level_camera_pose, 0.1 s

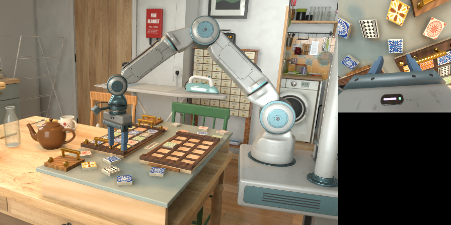R -175 383 1063, 0 100 0, -74 0 67, 64. Base. Camera 556, 1 23 97, 100 -4 0
R456596516500600500426500567064 B500500500

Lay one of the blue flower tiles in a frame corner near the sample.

R453600513500600501429500571064
